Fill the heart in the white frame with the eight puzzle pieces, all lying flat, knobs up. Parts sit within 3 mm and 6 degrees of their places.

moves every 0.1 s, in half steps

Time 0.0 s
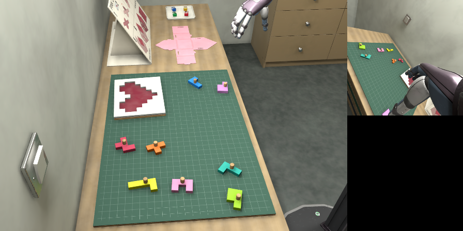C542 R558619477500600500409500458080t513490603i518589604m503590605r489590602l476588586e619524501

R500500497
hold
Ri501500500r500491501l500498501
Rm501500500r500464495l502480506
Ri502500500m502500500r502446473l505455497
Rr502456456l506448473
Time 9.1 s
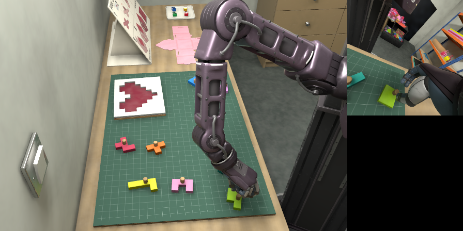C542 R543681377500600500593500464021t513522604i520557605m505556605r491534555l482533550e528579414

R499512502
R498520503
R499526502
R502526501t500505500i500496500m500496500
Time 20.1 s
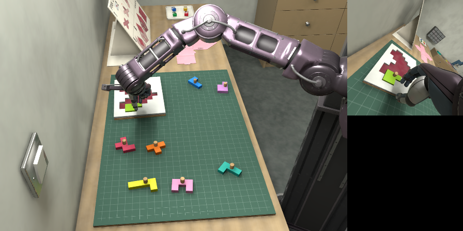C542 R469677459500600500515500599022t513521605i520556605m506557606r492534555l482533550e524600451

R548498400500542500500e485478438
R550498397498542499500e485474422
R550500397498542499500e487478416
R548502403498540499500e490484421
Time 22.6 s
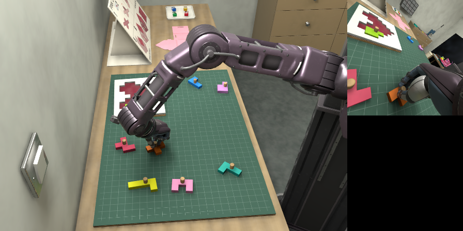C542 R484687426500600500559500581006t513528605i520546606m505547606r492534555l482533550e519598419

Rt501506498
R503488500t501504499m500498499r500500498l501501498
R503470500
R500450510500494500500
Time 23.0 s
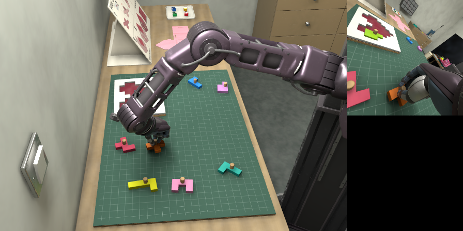C542 R484684426500600500558500581006t513528604i520547606m505547606r492534553l483533548e520596419

R492436529500486500500e515456507
R482442559500472500500e517456511
R471464589500458500500e512470527
R464484614501446498500e507486553
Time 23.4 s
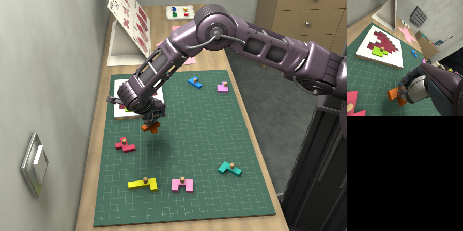C542 R480675440500600499539501592006t513528604i520546606m505547606r492534553l483533547e523588423

R461496624501442498500e507494566
R462500627502438501500t500504499r500501499l500500499
R462500627502438501500
R460500626502438501500
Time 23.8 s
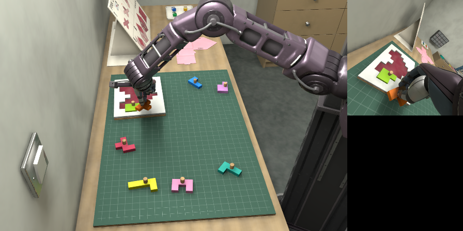C542 R472674465501600500498500600006t513528604i520546606m505547606r492535552l482534547e525587436

R458500625502440501500
R460500623502440501500
R461500622502440501500
R465500610500446503500
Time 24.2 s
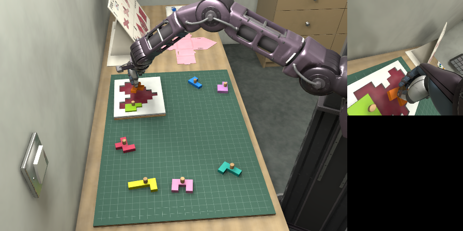C542 R463675490501600500458501591006t513528604i520546606m505547606r492535552l482533547e527591451

R470502593500454503500
R477508568502466501500
R485516542502478501500
R491518521502488501500
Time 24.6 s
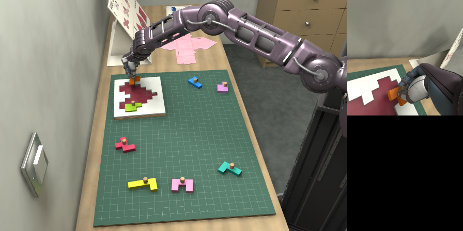C542 R459677503501600499440501580006t513528604i520546606m505547606r492535552l482533547e530600462

hold
hold
hold
hold
hold
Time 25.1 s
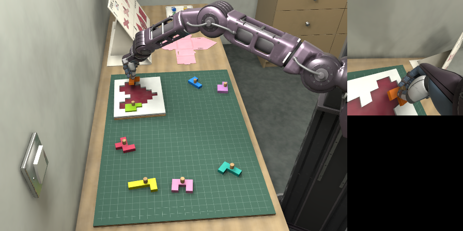C542 R459678504500600500439500579006t513528604i520546606m505547606r492535552l482533547e529602463

hold
R501504496500496500500
R502508494497494500500
R502510494496492502500
R502510494497492500500
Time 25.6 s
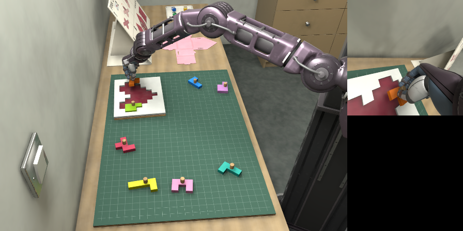C542 R459679503500600498437501577006t513528604i520546606m505547606r492535552l482533547e530603464

R502510494
R502510497500498500500
R502508497
R502508497
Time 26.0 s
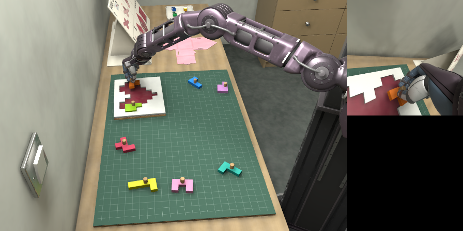C542 R459682503500600498435502576006t513528604i520546606m505547606r492535552l482533547e530605464

R502508497
R502508497
R502510497
R504510498
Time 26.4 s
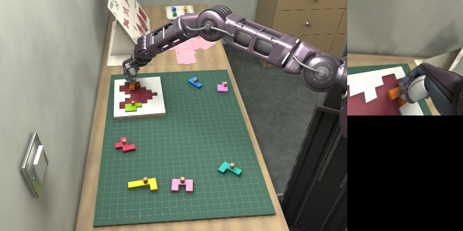C542 R459684503500600498435502576006t513528604i520546606m505547606r492535552l482533547e529606464

R504510498
R503510500
Rt499504499m500499499
R502502497
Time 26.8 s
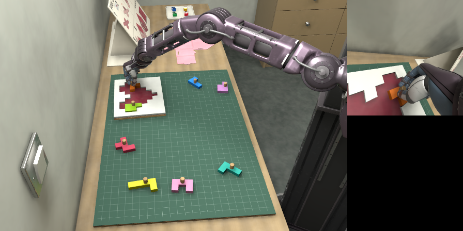C542 R459686504500600498435502576005t513528604i520546606m505547605r492535552l482533547e529608464

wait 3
R502498497t500501500i500499500m500499500
Rt500499500i500501500m500501500
Rt500497500i500503500m500503500
R502494497t500495500i500505500m500505500
R502488497t500492500i500510500m500509500r500500501l500500501
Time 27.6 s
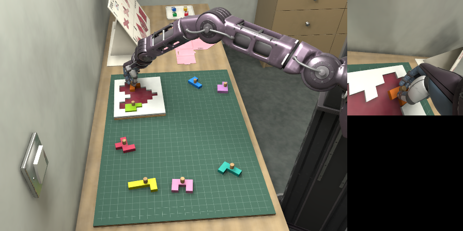C542 R459685503500600498435502576013t512525604i520550606m505551605r492535552l482533547e529607464

R502474497t500496500r500500502
R502462497503500500500m500504500
R502460497i500502500r500500502l500500501
R502468497504500501500l500500501
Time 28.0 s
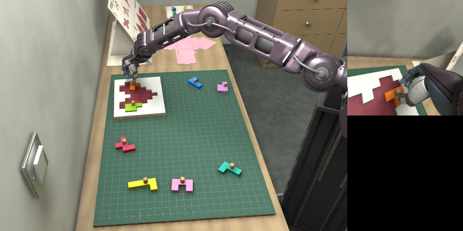C542 R459679503500600499435501576022t512522604i520557606m505557605r492534554l482533548e530603464

R502482497l500500501
Rr500499501l500500501
Rl500500501
R502498497
Rl501499501
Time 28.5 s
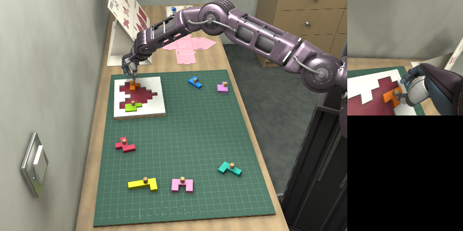C542 R459677503500600500435500576022t512522604i520557606m505557605r492534555l482533549e530601464

R510498497500504500500
R524498498500510500500
R544498502500520500500
R568498505500530500500
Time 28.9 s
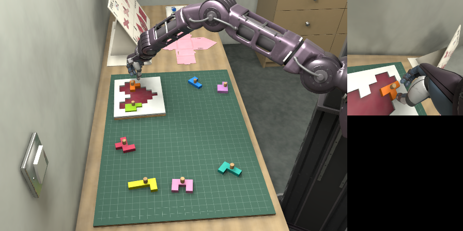C542 R465677504500600500442500582022t512522604i520557606m505557605r492533555l483533550e531597462

R589498506500542500500e495452458
R609498509501550498500e492452445
R622498509501558498500
R630498512500560500500
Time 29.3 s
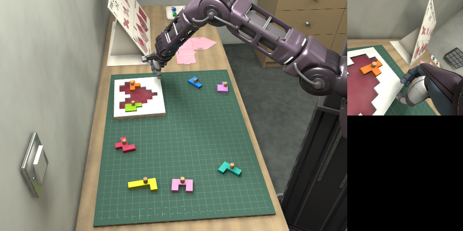C542 R483677506500600500469500595022t512522604i520557606m505557605r492533555l483533550e530587452

R633500512500562500500
R627500513498560499500
R615500511500554497500
R599504509500548497500
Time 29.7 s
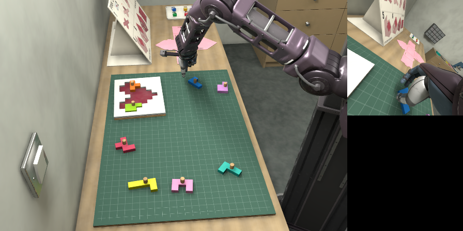C542 R511677509500600500513500599022t512522604i520557606m505557605r492533555l483533550e530583447

R575510505501536498500
R547520501500522500500
R524518501498510499500
R510510500498504499500
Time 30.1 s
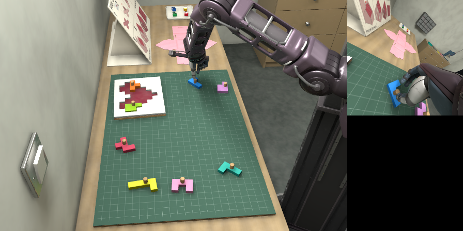C542 R519681510500600500527500596022t512522604i520557606m505557605r492533555l483533550e529584447

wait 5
R500500497
hold
hold
hold
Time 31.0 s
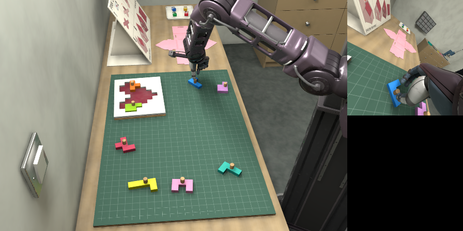C542 R519681510500600500527500596022t512522604i520557606m505557605r492533555l483533550e529584448

R502506497
R501514496
R501524496
R501526498t500505500i500493499m500495500
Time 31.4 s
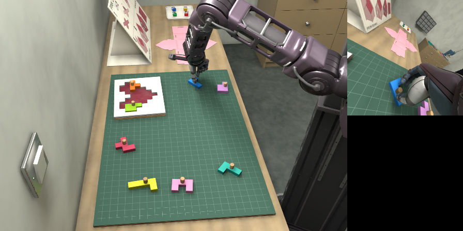C542 R519684510500600500527500596022t512522604i520557606m505557605r492533555l483533550e528587448

R502524497
R501516498i500494500m500495500
Rt500504500i500496500m500495500
Rt500504500i500496500m500495500
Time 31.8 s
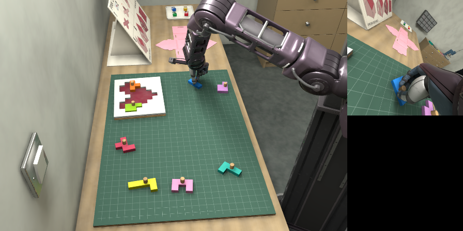C542 R519687510500600500527500596009t512528605i520549605m505550605r492533555l483533550e526590448

Rt500504500i500494500m500495500
Rt500500499m500499500
Rt500502500m500499500
Rt501506499i499499499m500497499r500500499l500500499
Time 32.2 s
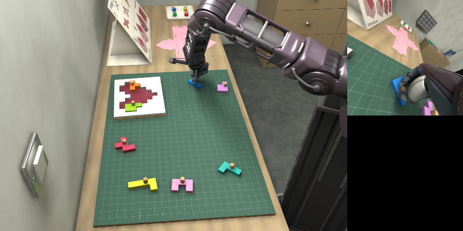C542 R519687510500600500527500596007t512527605i520546606m505549606r492533555l483533550e526590448

Rt501507499r500500498
R502490497t501507498i499499499m500497499l500500498
R502472497i499497499r500500498
R497452495502494501500m500496498r500501498
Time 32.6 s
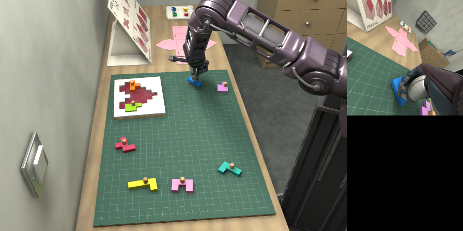C542 R519684510500600500527500596005t513529605i520547606m505548606r492533553l482533548e527588448

R489438491502484501500t500505499l500501499
R478444486500468500500
R470462479500452500500
R462482478500440500500
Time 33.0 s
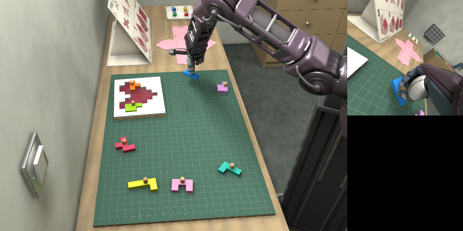C542 R514675507500600500502500600005t513529605i520546606m505548606r492534552l482533547e530580444

R458494475500438500500
R458500475500438500500
R461500475500438500500e479526471
R463500476500438500500
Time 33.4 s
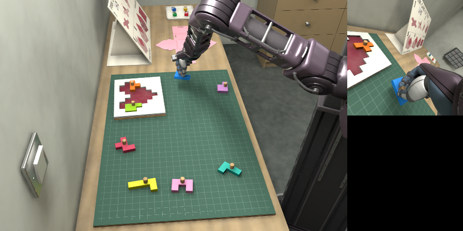C542 R507674503500600500464500593005t513529605i520546606m505548605r492534552l482534547e526584436

R463500476500438500500
R462500478500438500500
R460498476500438500500
R460498476499438502500
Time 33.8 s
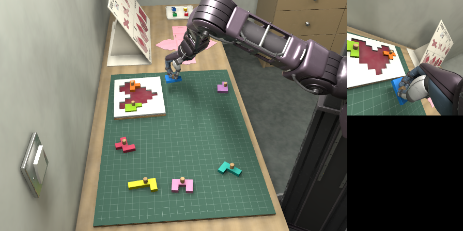C542 R498674498501600500425500566005t513529605i520546606m505548605r492534552l482534547e525586435

R460498476499438502500
R459498478499438502500
R460498476500438500500
R460500476500438500500
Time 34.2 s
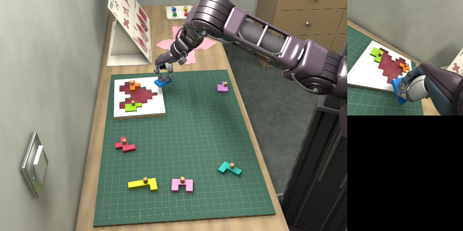C542 R489674494501600500404501527005t513529605i520546606m505548605r492534552l482534547e524589439

R460500476500440500500
R460500476499438502500e494530523
R460498476499438502500e493536522
R461498475500438500500
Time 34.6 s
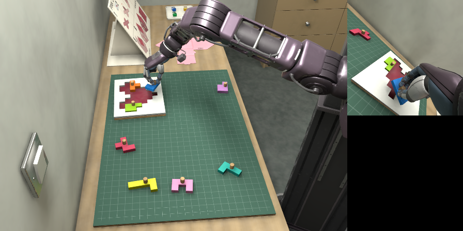C542 R481675489501600500401500484005t513529605i520546605m505548605r492534552l482534547e523594443

R461500475500440500500
R463502476499442502500
R466504479499446502500
R474508485500456500500
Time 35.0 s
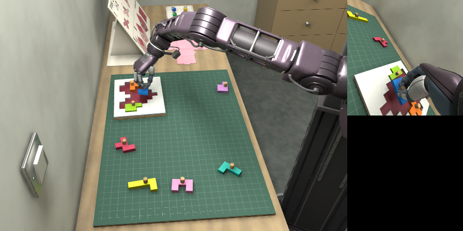C542 R473675485501600500415500447005t513529605i520546605m505548605r492534552l482534547e523601449

R483516489502472501500
R492516491500486503500e502522517
Re501510511
hold
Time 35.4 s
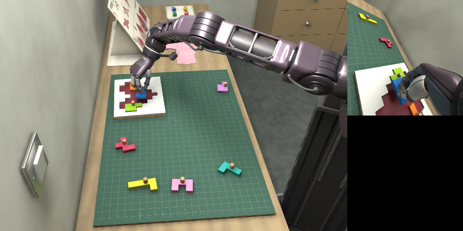C542 R471678484500600500421500439005t513529605i520546605m505548605r492534552l482534547e523606452

R501498498
R501500498500500500500
hold
hold
hold
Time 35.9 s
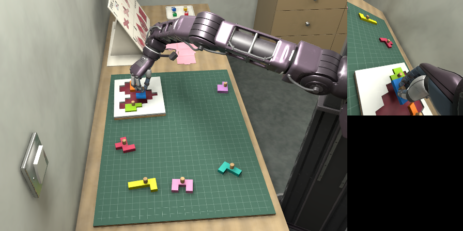C542 R471678484500600500421500439005t513529605i520546605m505548605r492534552l482534547e523606452

R500502500501496496500
R500506500499492492500
R500512500499494492500
R501512498
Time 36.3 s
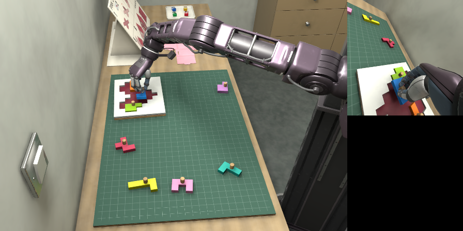C542 R471679484504600500423503437005t513529605i520546605m505548605r492534552l482534547e523609453

R502510497
R502508497502500501500
R502510497
R503510500
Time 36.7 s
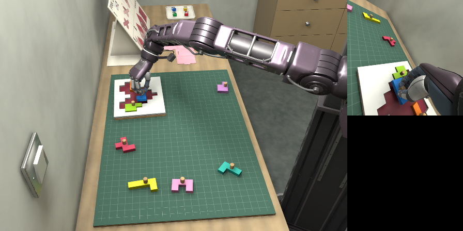C542 R471682484504600500423503436005t513529605i520546605m505547605r492534552l482534547e523611454

R503510500
R502508497t499506498i500498499m500498499
R504508495500498500500
R504508495
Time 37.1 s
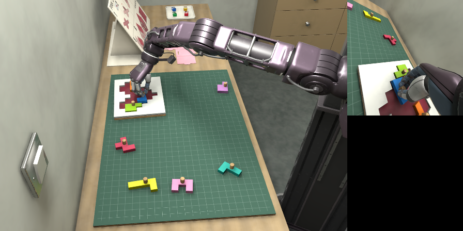C542 R471684485504600500423503436004t512530605i520546605m506548606r492534552l482534547e523612454

R502510497500498500500
R502510497
R502508497
hold
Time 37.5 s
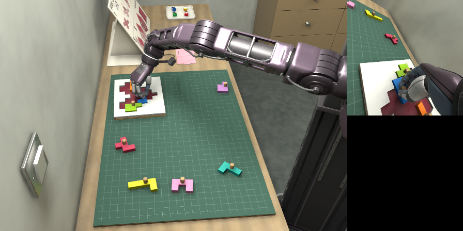C542 R471685484504600500424503435004t512530604i520546605m506548605r492534552l482534547e523613455

hold
Rt501503499i500499500m500498500
R502498497t500501500m500499500
Rt500498500i500502500m500502500
Rt500496500i500504500m500504500
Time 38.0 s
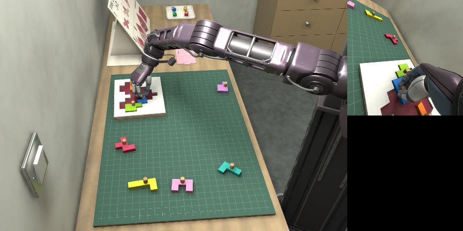C542 R472685484504600500424503435007t512529605i520547605m506549605r492534552l482534547e523613455

R501494498t500494500i500508500m500507500
R501488498t500493500i500509500m500508500r500500502l500500501
R502476497500500503500t501495500m500505500
R502466497501500506500t501498500r500499502l500500501
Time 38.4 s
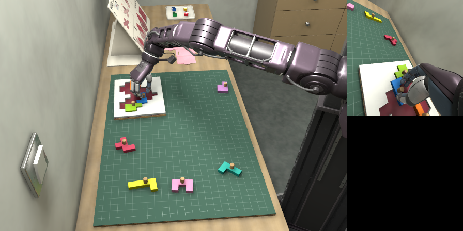C542 R471682484503600500424502435022t512522605i520556605m506557605r492534554l482533548e523611454

R502462497501500506500r500500502l500500501
R502468497501500506500l500500501
R502482497l500500501
hold
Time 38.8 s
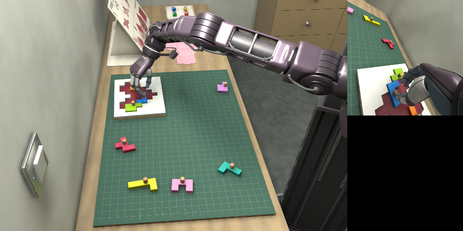C542 R471677484500600500424500435022t513522605i520557605m506557605r492534555l482533549e523607452

hold
R512498501500506500500l500499501
R525498504500516500500
R542498508500528500500e505462491
